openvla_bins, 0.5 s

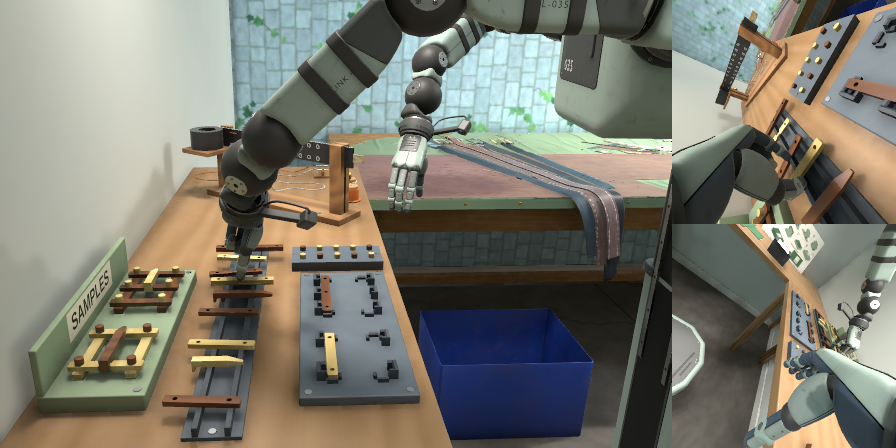R 142 -45 1113, 1 94 34, -38 32 -87, 81, tips 13 -10 103, 18 89 104, 3 90 105, -11 90 102. L -137 62 878, -22 92 32, 6 34 -94, 16, tips 13 -20 104, 13 -59 106, 6 -36 62, -9 -34 56. Base. Camera 399, 1 -94 -34

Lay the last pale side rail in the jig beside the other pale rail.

128 128 128 128 128 128 255 128 128 128 128 128 128 128 128 128 128 128 128 127 129 128 128 130 128 49 128 128 128 128 128 128 128 128 128 128 128 128 128 128 128
